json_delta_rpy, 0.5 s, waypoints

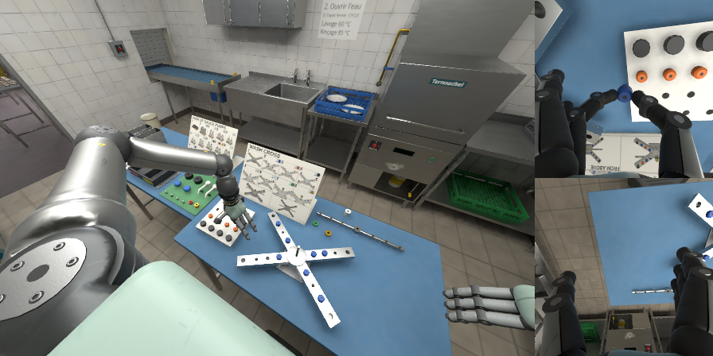R 396 -322 335, 0 0 -100, 0 100 0, 126, tips 0 -75 145, 23 74 147, 0 74 147, -23 74 147. L 430 368 106, 0 -7 -100, 16 98 -7, 17, tips 0 19 145, 23 -81 144, 0 -15 146, -23 -78 145. Base. Head 30 43. Camera 126 42 784, 63 37 -69, 50 -86 0

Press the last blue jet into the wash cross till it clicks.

{"right": {"position": {"x": 0.3, "y": -0.4, "z": 0.0}, "thumb": {"thumb_x": 0.0, "thumb_y": 0.1, "thumb_z": 0.0}, "index": {"index_x": 0.0, "index_y": -0.1, "index_z": 0.0}, "middle": {"middle_x": 0.0, "middle_y": -0.1, "middle_z": 0.0}, "ring": {"ring_x": 0.0, "ring_y": -0.1, "ring_z": 0.0}}, "left": {"position": {"x": -41.9, "y": -149.3, "z": 19.5}, "rotation": {"roll": -0.4, "pitch": 0.5, "yaw": -4.1}, "grip": 0.02, "thumb": {"thumb_x": 0.0, "thumb_y": -9.6, "thumb_z": -3.0}, "index": {"index_x": 0.0, "index_y": 0.2, "index_z": 0.1}, "middle": {"middle_x": 0.0, "middle_y": 12.5, "middle_z": -4.9}, "ring": {"ring_x": 0.0, "ring_y": 0.5, "ring_z": 0.3}}, "base": {"forward": 0.1, "left": 0.1, "turn_left": 0.0}}
